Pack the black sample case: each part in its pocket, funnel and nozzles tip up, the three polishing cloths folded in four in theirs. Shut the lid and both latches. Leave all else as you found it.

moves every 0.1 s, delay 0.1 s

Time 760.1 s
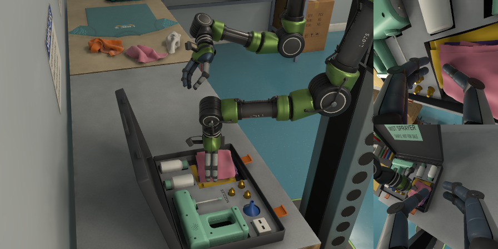C535 R503660543465574443436525573026t500478646i512521647m488521647e597639590 L520713483501592461510539592026t500522645i512479647m488479647e602636484

L496500505
L497500505
L497500505
L497500505
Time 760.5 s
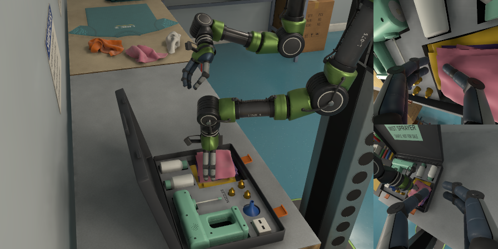C535 R503660543465574443436525573026t500478646i512521647m488521647e597639590 L518713484501592461510539592026t500522645i512479647m488479647e600636484

L497499505
L497499505
L497500506
L497500506
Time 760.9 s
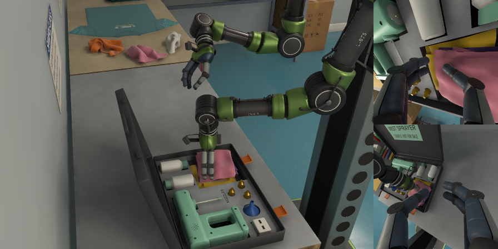C535 R503660543465574443436525573026t500478646i512521647m488521647e597639590 L517713486501592461510539592026t500522645i512479647m488479647e598636485

L497500505
L497499504
hold
L500497501
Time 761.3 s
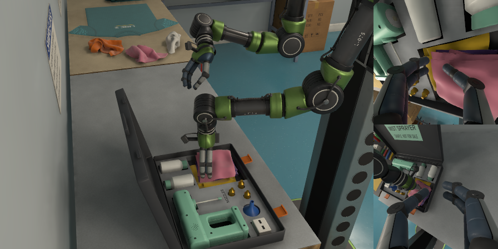C535 R503660543465574443436525573026t500478646i512521647m488521647e597639590 L515714488501592461510539592026t500522645i512479647m488479647e597635485

L501494500
L501491500
L501488500
L501487500
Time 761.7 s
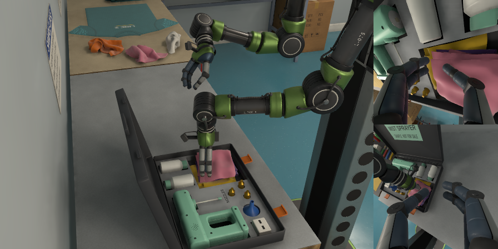C535 R503660543465574443436525573026t500478646i512521647m488521647e597639590 L515712488501592461510539592026t500522645i512479647m488479647e597635485

L500486500
L499485501
L498484504
L497482508
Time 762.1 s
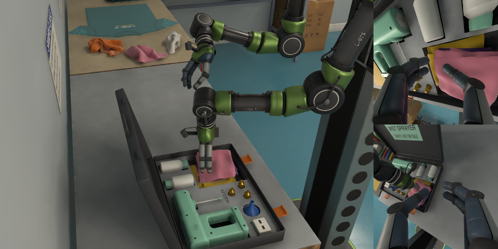C535 R503660543465574443436525573026t500478646i512521647m488521647e597639590 L515707488501592461510538592026t500522645i512479647m488479647e598636485

L496481510
L495480512
L495480512
L495480512
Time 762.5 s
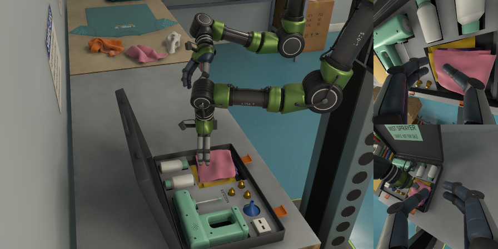C535 R503660543465574443436525573026t500478646i512521647m488521647e597639590 L513702491501592461510539592026t500522645i512479647m488479647e597635486

L496482510
L497486508
L499491506
L500495503
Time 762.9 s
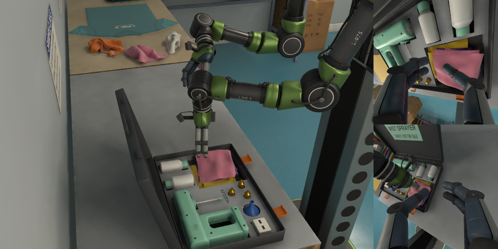C535 R503660543465574443436525573026t500478646i512521647m488521647e597639590 L512696494501592461510539592026t500522645i512479647m488479647e595635487

hold
hold
hold
B500503500
B500514500
